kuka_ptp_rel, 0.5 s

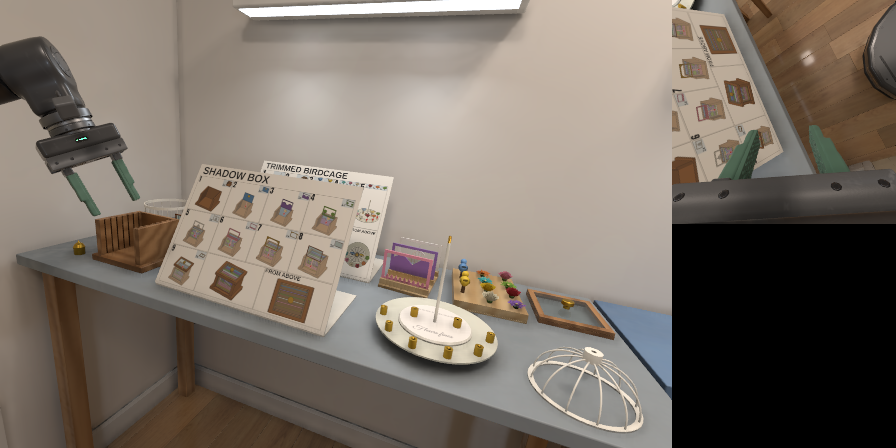R joints -20 28 95 -29 58 -26, 545 18 1018, 18 -38 -91, -85 41 -34, 54. Torso joints 449. Base. Camera 101 -506 1162, 93 26 -25, 29 -95 9

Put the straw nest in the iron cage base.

PTP_REL {A1 -8.95, A2 8.87, A3 -6.29, A4 -14.16, A5 -4.06, A6 -14.88}
